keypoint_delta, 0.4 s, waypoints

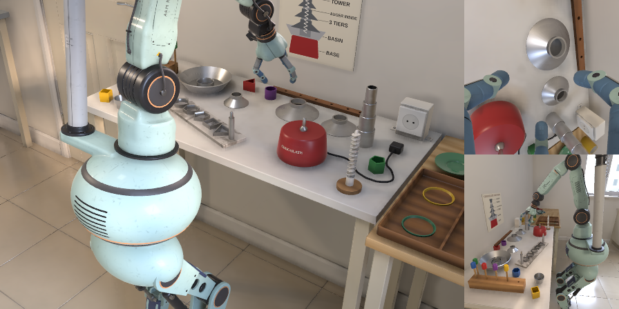R 151 638 1537, 33 89 31, 93 -37 8, 86, tips 0 -51 147, 44 25 147, -44 25 147. Base. Camera 828, 0 52 86, 100 0 0

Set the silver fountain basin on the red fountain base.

R434527618483500485465507536t500500500i500500500m500500500
